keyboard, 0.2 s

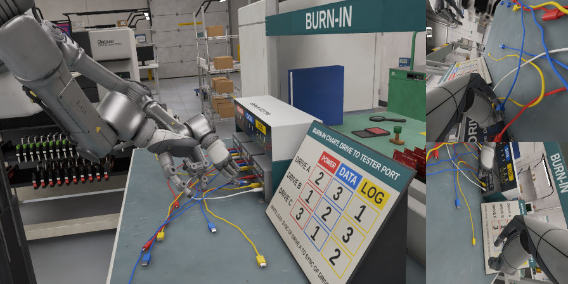R -61 316 745, 41 82 -40, 70 0 72, 15, tips 15 29 134, 17 72 136, 7 47 80, -11 43 71. L 46 475 1154, 58 81 5, -13 3 99, 2, tips 16 -38 134, 18 -64 136, 7 -49 67, -11 -47 60. Base. Camera 523, -2 28 96, 100 7 0

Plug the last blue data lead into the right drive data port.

R> x1 L> d15 f1 w3 x2
